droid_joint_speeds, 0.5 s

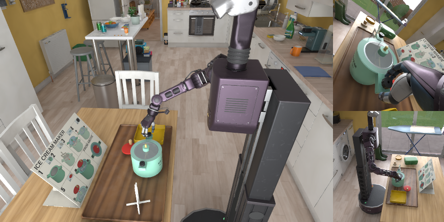R joints 23 56 -49 84 90 -44 -56, 427 -256 151, -2 -2 -100, 51 86 -3, 36, tips 12 15 104, 20 64 106, 5 64 105, -9 34 51, -18 34 46. Torso joints 850. Base. Camera 164 677 956, 14 -82 -56, -99 -16 -2

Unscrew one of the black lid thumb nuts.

[-0.82, -0.57, 1.04, 0.59, -2.26, -0.50, 2.61, 0.55, 0.000, 0.000, 0.000, 0.000, 0.000, 0.000, 0.000, 0.000, 0.000, 0.000, 0.000, 0.006, -0.001, 0.000, 0.006, 0.000, 0.000, 0.000, 0.000]
